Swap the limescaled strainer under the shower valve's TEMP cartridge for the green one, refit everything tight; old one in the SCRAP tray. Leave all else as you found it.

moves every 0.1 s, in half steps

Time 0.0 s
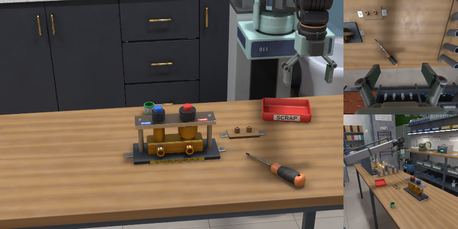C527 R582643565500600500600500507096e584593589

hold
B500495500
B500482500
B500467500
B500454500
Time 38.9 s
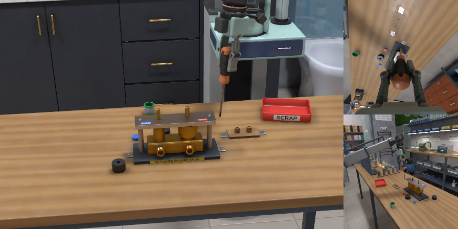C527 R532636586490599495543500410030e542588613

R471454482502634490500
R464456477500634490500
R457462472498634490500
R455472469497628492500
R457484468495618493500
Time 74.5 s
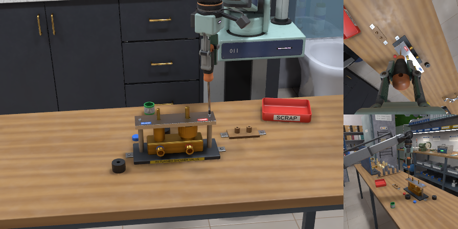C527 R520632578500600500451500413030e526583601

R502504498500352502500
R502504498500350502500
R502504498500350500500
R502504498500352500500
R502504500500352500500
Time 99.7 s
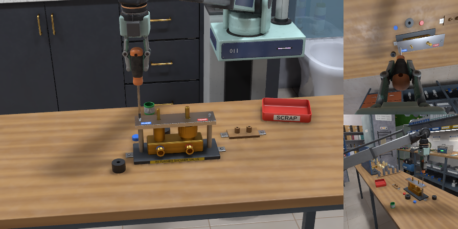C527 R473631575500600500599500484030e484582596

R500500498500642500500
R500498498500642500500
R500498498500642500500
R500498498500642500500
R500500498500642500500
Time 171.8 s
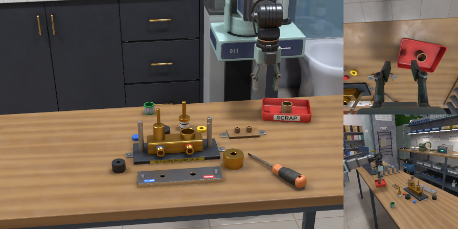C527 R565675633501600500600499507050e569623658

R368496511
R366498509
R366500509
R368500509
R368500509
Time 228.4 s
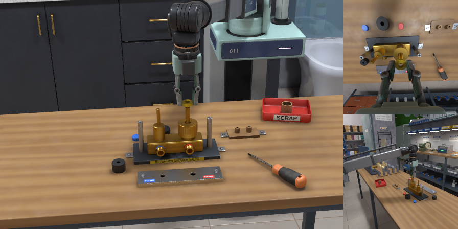C527 R505658577500600500600500507029e513606600

R500514500
R500520500
R500532500
R500540500
R500548500
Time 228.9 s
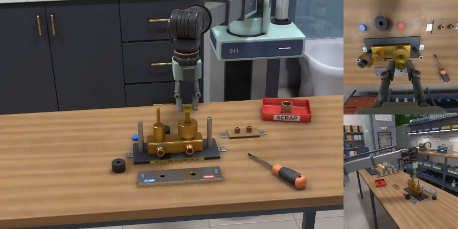C527 R505663577500600500600500507029e513611600

R500550500
R500542500
R500530500
R500516500
hold
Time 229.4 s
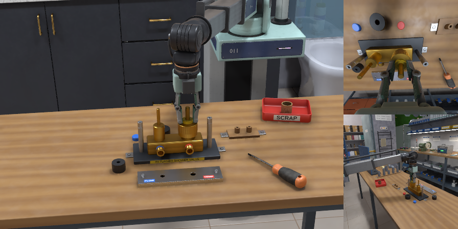C527 R505671577500600500600500507029e513618600

hold
hold
R500500500500500500517
hold
hold
hold
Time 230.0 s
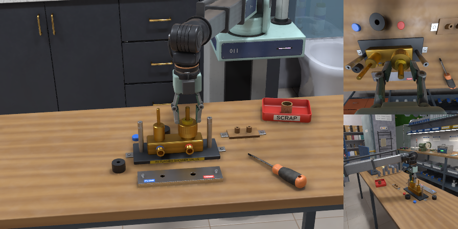C527 R505672577500600500600500507046e513618600

hold
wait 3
R500480498500510500500
R501460492500524500500
R502454471500542500500
R502464447500558500530
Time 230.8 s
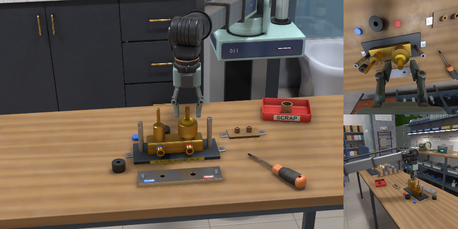C527 R505666574500600500600500490046e513614598

R501486417500578500500
R500504397500594500500
R501524392500604500500
R503538400500606500500
R502550421500600500500
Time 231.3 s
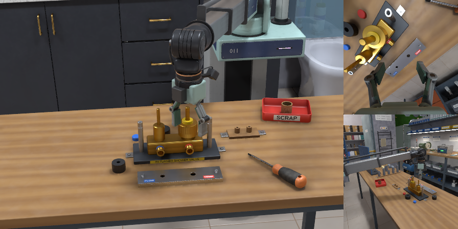C527 R505668555500600500574500433076e512614578

R500560437500590500500
R499568456500582500500
R501572467498576500500
R501570482498564500500
R500558490498552500500
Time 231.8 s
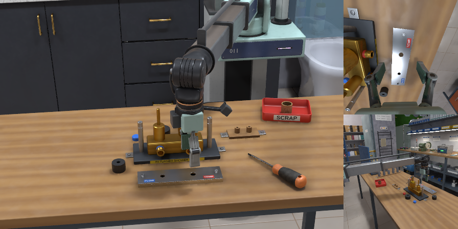C527 R505682545500600500521500402076e512627569

R500538498500532500500
R500518498
hold
hold
hold
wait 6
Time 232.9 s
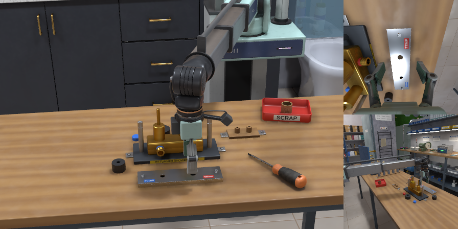C527 R505687544500600500507500400076e512632568

R500520502
R500540502
R500554502
R500550500
R500532500
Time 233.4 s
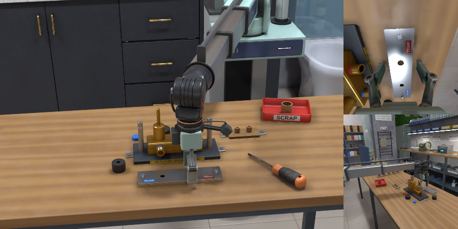C527 R505695544500600500507500400076e512639568

hold
hold
hold
R500500500500502500475
hold
hold
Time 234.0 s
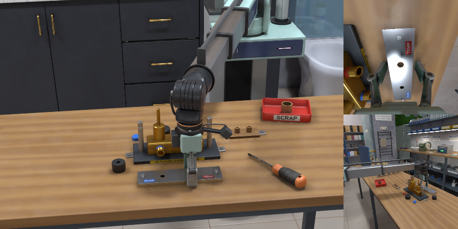C527 R505696544500600500506500400060e512640568

hold
hold
hold
R500500500500500500492
hold
hold
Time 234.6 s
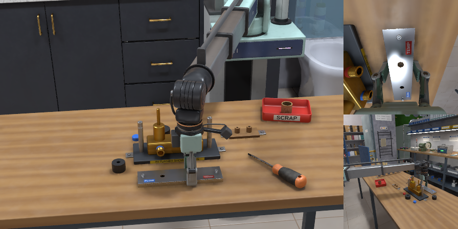C527 R505696544500600500506500400058e512640569

R500476500
R500446502
R499410506
R498388514
R498380527
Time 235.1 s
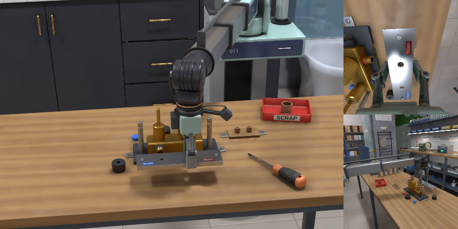C527 R505681546500600500506500400058e512629569

R498380539
R497390557
R496402576
R495422596
R492442606
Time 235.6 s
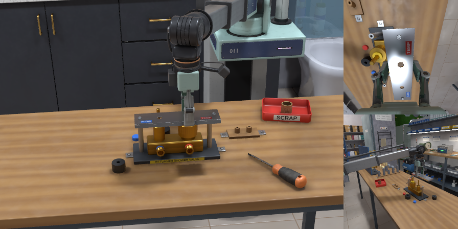C527 R504659561500600500506500400058e512608582

R492464604
R494484590
R496502563
R498516537
R499516516
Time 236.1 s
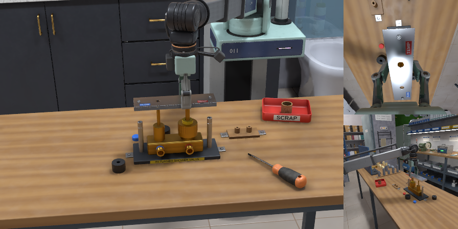C527 R503658577500600500506500400058e511606600

R501508504500498502500
hold
hold
hold
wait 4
R500502502
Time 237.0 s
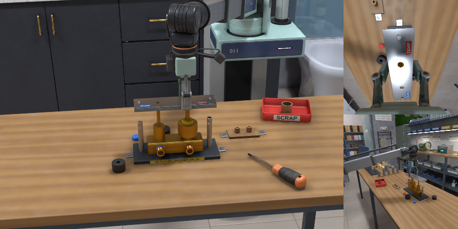C527 R503659577500600500507500400058e512607600

R500506502500502500500
R500510502
R500510500
R500510500
R500510500
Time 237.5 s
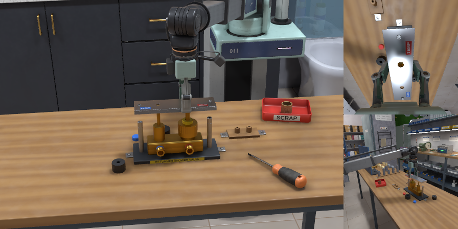C527 R504661577500600500506500400058e512609600

R500512500
R500512500
R500512500
R500512500
R500512500
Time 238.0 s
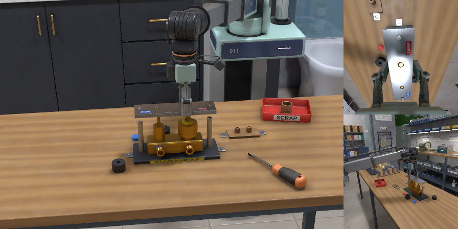C527 R504664577500600500506500400058e512611600

R500512500
R500512500
R500512500
R500512500
R500510500
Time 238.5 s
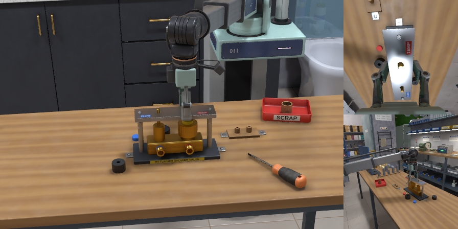C527 R504667577500600500506500400058e512614600

R500510500
R500510500
R500512500
R500512500
R500510502
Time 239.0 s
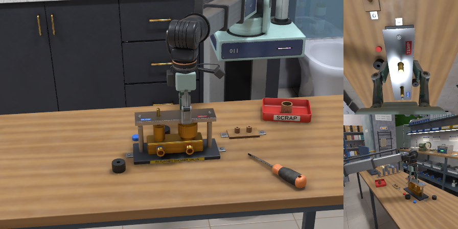C527 R504669577500600500506500400058e512616600

hold
hold
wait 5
R500500500
R500502498
R500504498
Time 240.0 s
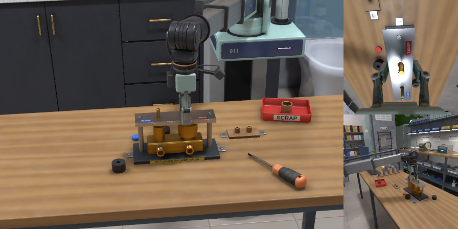C527 R503670577500600500506500400058e512617601

R500508498
R500508500
hold
hold
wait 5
R500500500500500500518
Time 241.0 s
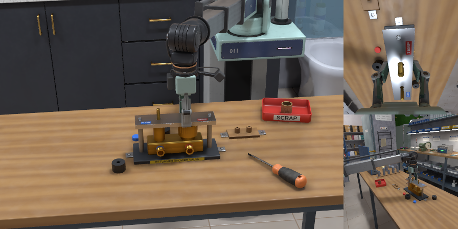C527 R503672577500600500506500400058e512618600

hold
hold
hold
hold
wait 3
R502476500500492500500
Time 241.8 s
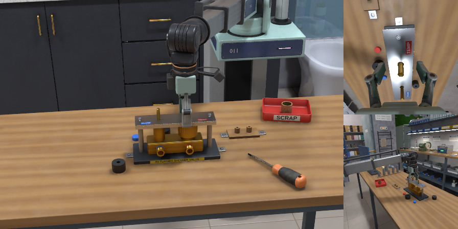C527 R503672577500600500506500400076e512618600

R510450496500482500500
R530434483500462500500
R556436467500442500476
R585452448500424500500
R605470437500414500500
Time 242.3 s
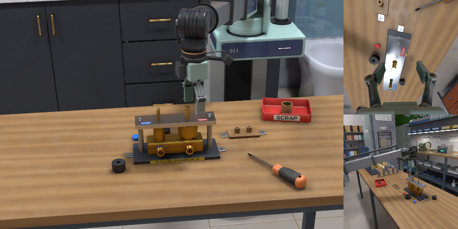C527 R512660572500600500537500407073e519608596

R615488431500414500500
R619498431500416500500
R621504430500414500500
R621510430500410500500
R619518431500404500500
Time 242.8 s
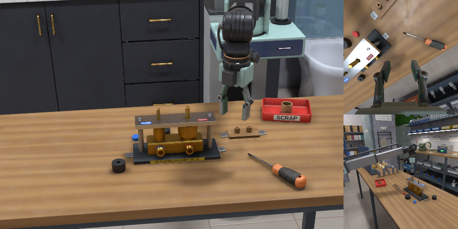C527 R538659557500600500586500450052e542607581

R615526431500398500500
R605532437500402500500
R595538445500410500500
R580544453500426500500
R569552461500440500500
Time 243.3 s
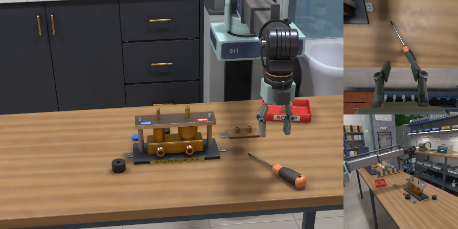C527 R560666544499600500598501517052e562613568

R556562467500446498500
R543570475500450498500
R528570483500454498500
R519564491500460500500
R507542495500474500500
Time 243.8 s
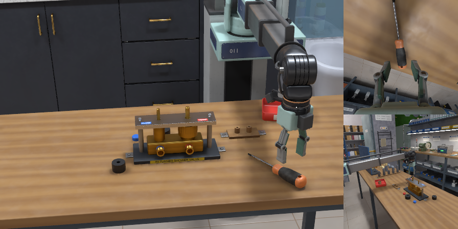C527 R569681538500600500585500552052e570626563

hold
hold
hold
hold
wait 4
R500518500
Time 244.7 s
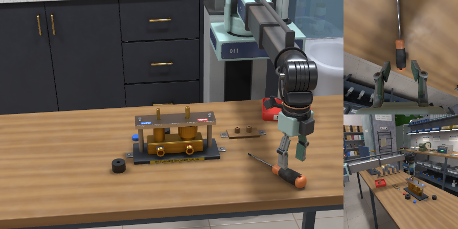C527 R569683538500600500582500557052e570628563

R500536500
R500548500
R500550500
R500546500
R500542500
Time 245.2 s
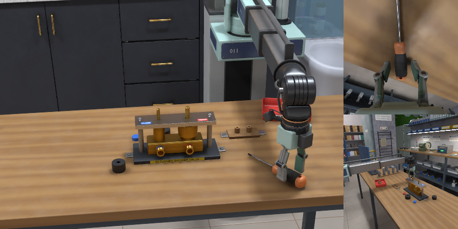C527 R569693538500600500582500557052e570636563

R500526500
hold
hold
hold
R500500500500500500478
hold
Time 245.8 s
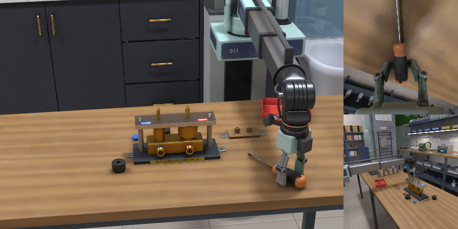C527 R569695538500600500582500557049e570639563

hold
hold
hold
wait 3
R500476500496500499500
R500450500489500494500
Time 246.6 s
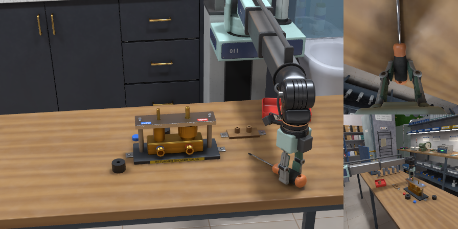C527 R569694538501600499582500557033e570639563

R500418502468502479500
R500400502448502464500
R503388504432502452500
R503384504423500447500
R501388504421500446500
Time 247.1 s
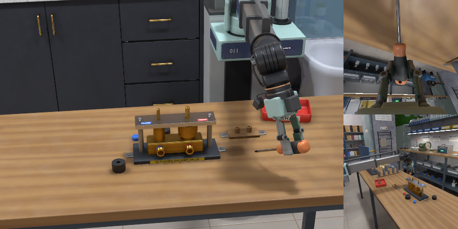C527 R570672538529586458583500556033e558626584

R499394506421502446500
R498402510423502449500
R494410515430502454500
R490428524441502461500
R487450532452502467500
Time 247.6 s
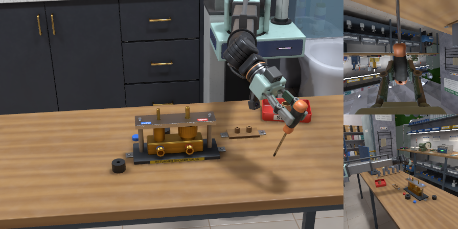C527 R569652542551540424583500556033e545631608

R487486536455502469500
R487514534451500469500
R490534524455500471500
R492538513464502475500
R495532505477502485500
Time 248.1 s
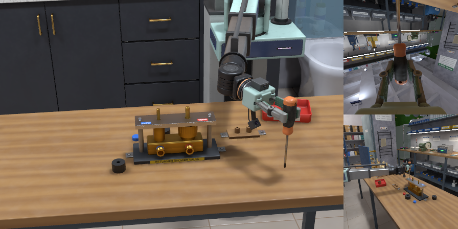C527 R567656547555503417583500555033e541652619

R498528502
R500524500
R500522500
R500516500
hold
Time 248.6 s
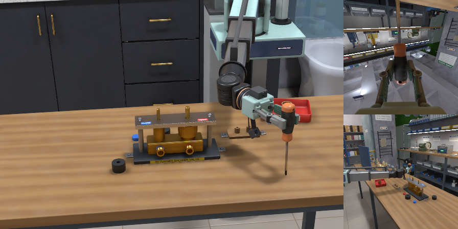C527 R567660547555500416584500555033e541659619

hold
hold
R498508502507500503500
R495508507513500508500
R492510511520500511500
R488510516523500515500
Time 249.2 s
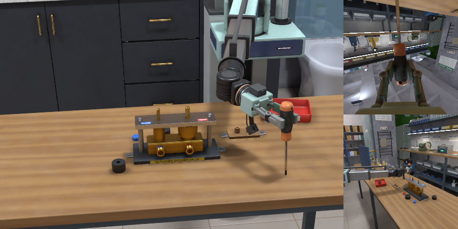C527 R566661549555508417584500555033e540656620

R487510518525500516500
R487510520527500518500
R489510518532500521500
R490510516534500525500
R495508509541500528500
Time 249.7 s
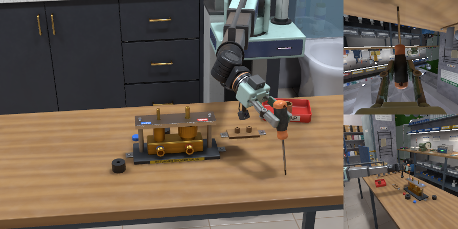C527 R563662553552533421583500555032e539645622

R498506502547500531500
R500506498552500534500
R500506498552502534500
R500506498552502534500
R500506498552502532500
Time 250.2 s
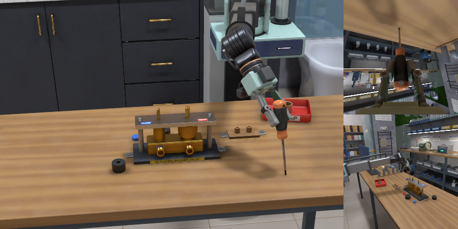C527 R563662553539571441583500555032e544627613

R499506496550502533500
R500506498547500531500
R502506498543500530500
R500506498541500528500
R500506498536500525500
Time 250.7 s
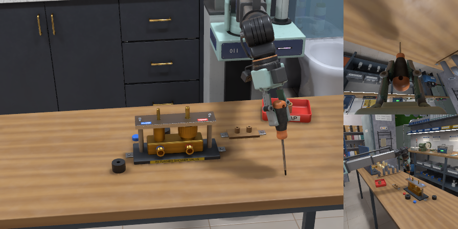C527 R563662553523591465583500555031e553614597

R502506498531502519500
R500506498520502513500
hold
hold
hold
hold
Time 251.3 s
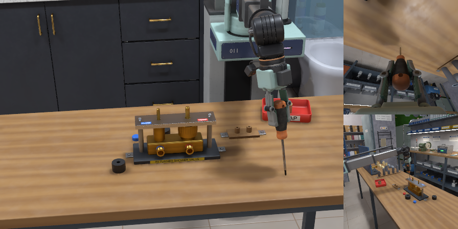C527 R563662553514597478584500555031e557611590

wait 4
R502504498500500500490
R502504498500500500490
R502504498500500500490
hold
R500492498502496502500
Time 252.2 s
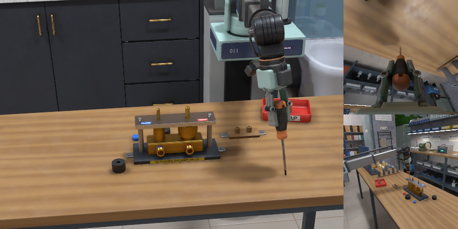C527 R563662553514597478584500555030e557611590

R500468500502488502500
R496432503505472503500
R489400510505452505500
R476386516507434507500
R461384524507422509500
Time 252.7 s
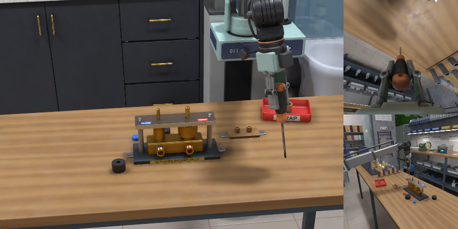C527 R561647554516598485567500574030e555598587

R443392535508416511500
R426406544506410513500
R411426552504408515500
R402442558502408516500
R394458561501412516500
